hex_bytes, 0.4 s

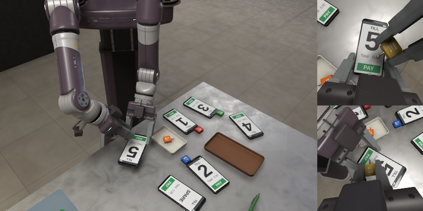R -94 638 621, 56 78 27, 43 0 -90, 25. L -63 692 642, -16 80 -57, -96 0 27, 67. Camera 1592, 1 65 76, 100 -1 0

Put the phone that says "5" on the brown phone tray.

8037FD801800800800DA463F5DC4F267A81FA01699
